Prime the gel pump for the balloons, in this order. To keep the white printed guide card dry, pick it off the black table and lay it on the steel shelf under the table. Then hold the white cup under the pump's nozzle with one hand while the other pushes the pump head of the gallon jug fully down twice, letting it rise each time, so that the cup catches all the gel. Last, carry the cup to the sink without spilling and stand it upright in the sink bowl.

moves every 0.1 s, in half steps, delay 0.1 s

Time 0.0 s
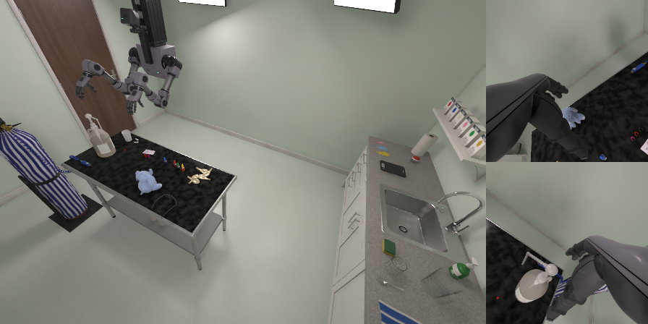C542 R212679624500600500456501410096t515488623i526605624m505606625r484606622l460602603e258688686 L320679581500600500543500590096t515512623i526395624m505394625r484394622l460398603e340695648

hold
R503488499492496497500 L508514503500492500500t500497501i500503501m500504500r500504500l501503501
R504470498483490494500 L518534509503478499500t500493501i499507501m500507500r501507500l501505503
R507444500470482488500 L530562516506462501500t500490501i499510501m500510500r501510500l502507503
R513420498460474485500 L541582521509450501500t500489500i499510500m500511500r501510500l501506503
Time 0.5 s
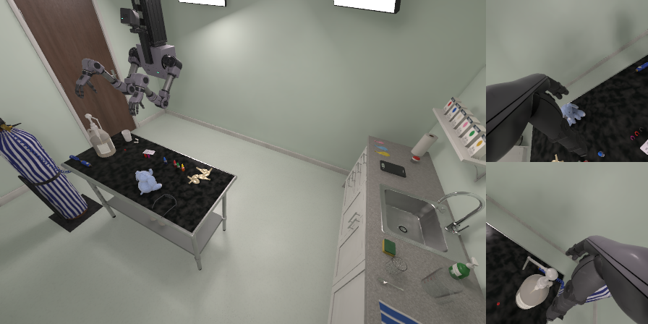C542 R213673623505599489462492408096t515488623i526605624m505606625r484606622l460602603e254689687 L324685583499600502530498595089t515505624i525402626m505400625r485401622l461403606e341699653

R517408503454470483500 L548594525507444500500t500489500i499510500m500511500r501511500l501505502
R520402505455468482500 L549598528507440500500t500489500i499510500m500511500r501511500l501505502
R523400509458468481500 L548598529506440499500t500489500i499511500m500511500r501511500l502507502
R524394510459466479500 L549600528507438497500t500489500i499510500m500511500r501511500l502509502
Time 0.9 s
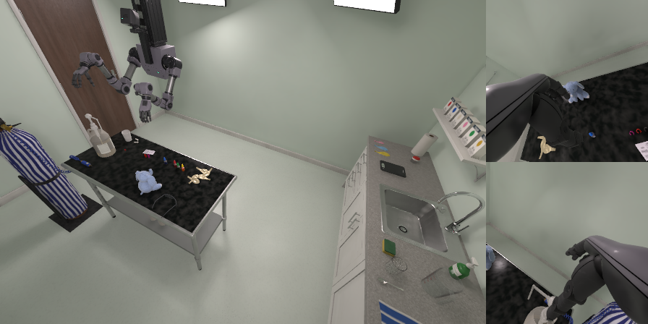C542 R218653623521591463480467408096t515488623i526605624m505606625r484606622l460602603e239689691 L333704588497600507490493599062t515492624i524415626m505414625r486414622l463410608e346709667

R527394514459466479500 L549600531507440497500t500489500i499510500m500511500r501511500l502510501
R526396516460466478500 L548596529505442496500t500490500i499511500m500511500r501511500l502511500
R526394519461464476500 L548598532503440495500t500491500i500505500m500505500r500505500l502511500
R525398520461466476500 L546596533502442497500t500498500i499505500m500505500r500505500l502509500
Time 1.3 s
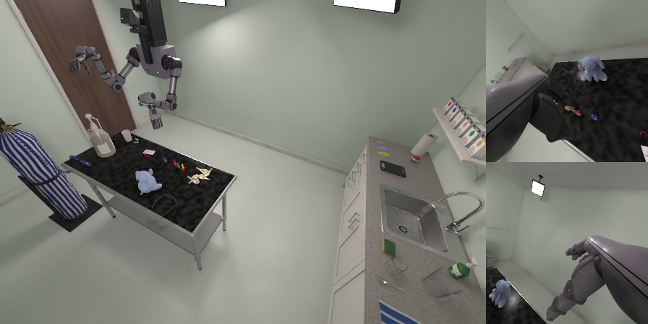C542 R224632625543574448495444417096t515488623i526605624m505606625r484606622l460602603e219685700 L343724595496600509450490586038t515480624i523427626m505427625r487427622l466424609e351715679

R524396522461466476500 L547598534502442497500t500498500i500504500m500504500r500503500l501504500
R522396525462466474500 L549598535500442496500t500501500i500502500m500501500l501503500
R519396526460464473500 L546598536500442496500t500492499i500505499m500502500
R519400526461466471500 L546594536499442494500t500499500i500501500r500501500
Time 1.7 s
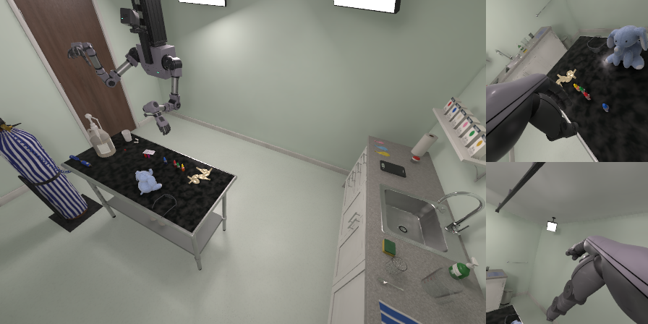C542 R229610630566551445503425434096t515488623i526605624m505606625r484606622l460602603e206678707 L353745602494600508419491558033t515478624i522430626m505429625r487430622l467429609e357718688

R518398528460466470500 L546594536499442494500t500498500i500502500
R519398530460466470500 L545594537499442494500i500499500
R519400530461468471500 L544594539499444494500
R519400530462468470500 L546596540497444493500i500499500
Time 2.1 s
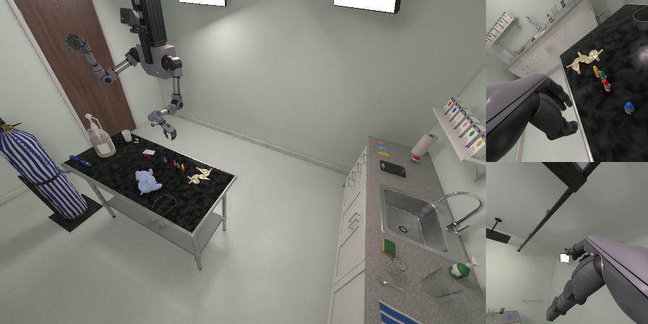C542 R234591636584525451501411455096t515488623i526605624m505606625r484606622l460602603e203674707 L361762608495600505404494526029t515476624i522432625m505431625r487430622l467430610e360719691

R516414527466472472500 L544594539497444493500
R512430522473478476500 L543592541497444493500
R508454514482486484500 L541582537496448495500
R504480505 L533564530496458495500
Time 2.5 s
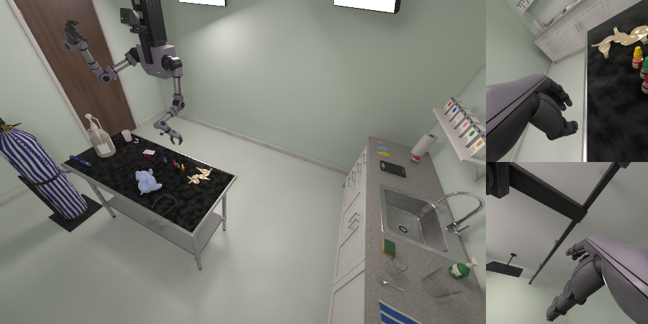C542 R238573641594500465491403476096t515488623i526605624m505606625r484606622l460602603e204668701 L371783617499600501402499482030t515476624i522431625m505431625r487431622l467430610e365719690

L519538519498474496500
L508518510
L502504501
R500500500
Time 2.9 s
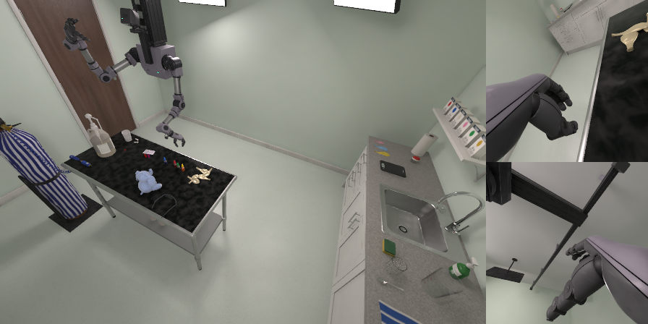C542 R238572642594499466490403476096t515488623i526605624m505606625r484606622l460602603e204668701 L374788620500600500404500471030t515476624i522431626m505431625r487431622l467430610e365719689

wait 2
B500499499
B500495490
B500489476
B500481459
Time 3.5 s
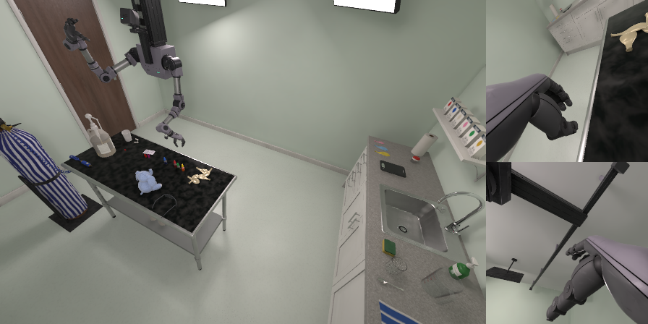C542 R235572643593498464489403477096t515488623i526605624m505606625r484606622l460602603e202668705 L372788619501600500404500473030t515476624i522431626m505431625r487431622l467430610e362719689

B500473445
B500468435
B500466429
R500500500500498500500 B500465426
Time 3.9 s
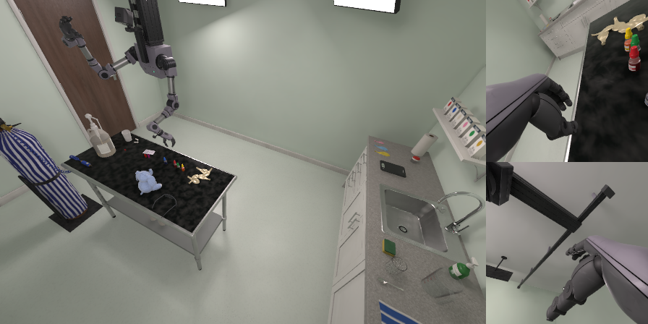C542 R211572663586499449486403478096t515488623i526605624m505606625r484606622l460602603e187668732 L342788617500600500401500489030t515476624i522431626m505431625r487431622l467430610e342719688

B499466428
B499469435
B500475447
B500481460
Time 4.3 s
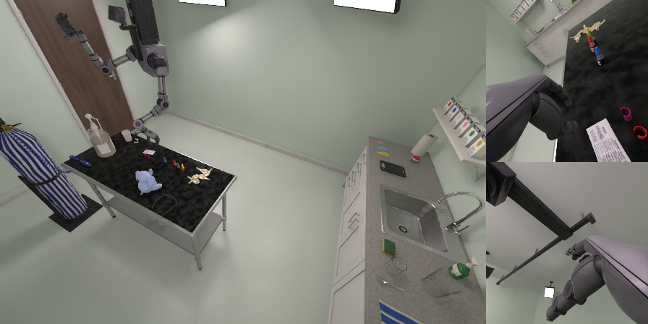C542 R189572689576499435483403481096t515488623i526605624m505606625r484606622l460602603e179668757 L309788621500600500400500506030t515476624i522431625m505431625r487431622l467430610e326719690

B500489476
hold
hold
hold
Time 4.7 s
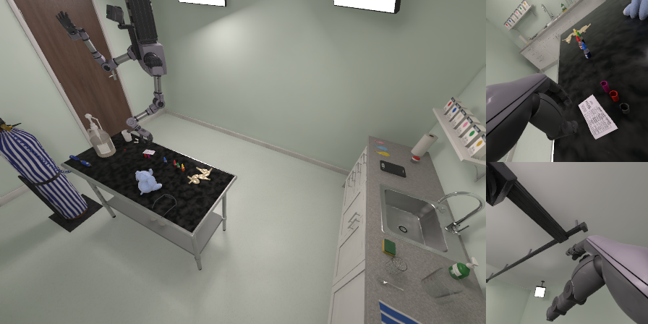C542 R181572702571499430481403483096t515488623i526605624m505606625r484606622l460602603e176668770 L296788625501600500401501514030t515476624i522431626m505431625r487431622l467430610e317719691

hold
hold
L503514492
L506532483
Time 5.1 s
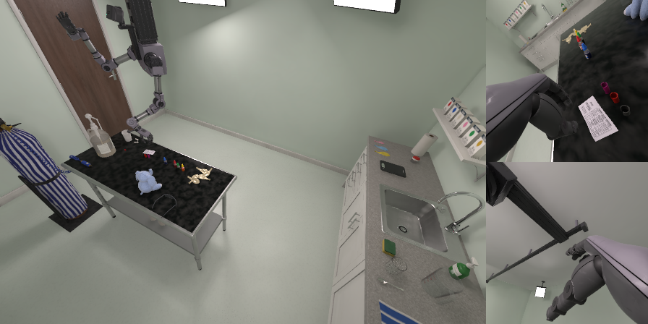C542 R182572701571499430481403483096t515488623i526605624m505606625r484606622l460602603e176668769 L296788624500600500401500514030t515476624i522431626m505431625r487431622l467430610e317718691

L510550473
L510558469
L508558472
L505554480
